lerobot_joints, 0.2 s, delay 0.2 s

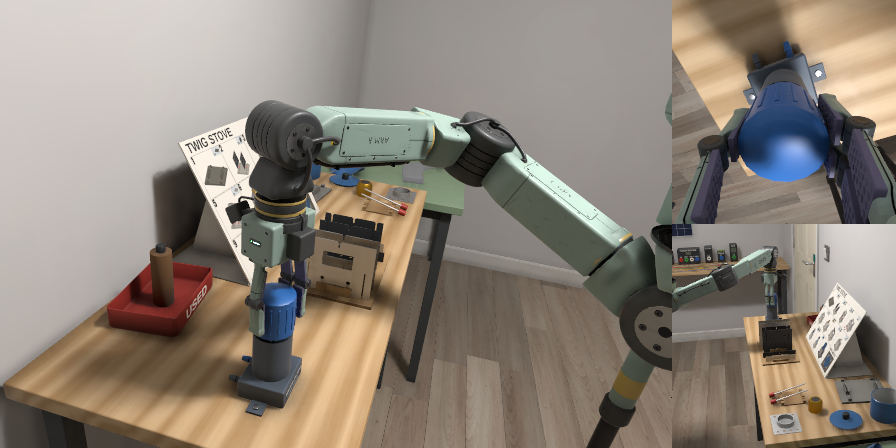R joints 54 113 -85 88 -67 95 76, 757 -61 131, 0 0 -100, -64 -77 0, 56. Torso joints 590. Camera 752 477 514, -11 -90 -41, -99 8 10
{"j1.pos": 53.8, "j2.pos": 112.7, "j3.pos": -85.1, "j4.pos": 87.9, "j5.pos": -67.2, "j6.pos": 95.3, "j7.pos": 75.7, "grip.pos": 47, "t1.pos": 590.0}

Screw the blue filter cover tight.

{"j1.pos": 53.8, "j2.pos": 113.4, "j3.pos": -86.0, "j4.pos": 87.9, "j5.pos": -66.7, "j6.pos": 94.4, "j7.pos": 128.4, "grip.pos": 39, "t1.pos": 590.8}
